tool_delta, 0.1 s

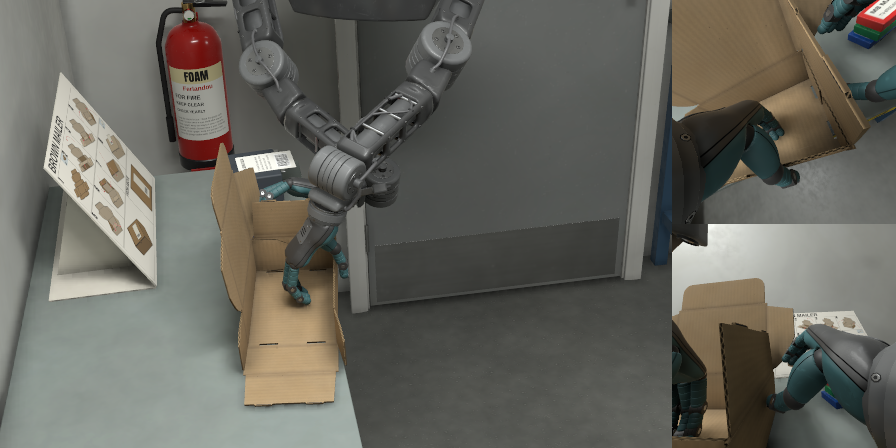R -162 996 1689, -61 50 -61, -75 -62 24, 59, tips 16 9 124, 17 82 125, 4 84 125, -12 84 122. L -77 1046 1581, 33 94 10, 92 -35 19, 62, tips 14 -11 124, 17 -88 125, 4 -87 125, -12 -87 122. Base. Camera 1897, -3 51 86, 100 5 0

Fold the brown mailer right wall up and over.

R515500495492500483503t515499500i505502500m500500500r500500500 L509506523493501501504t501501500i504497501m500498501r500500500
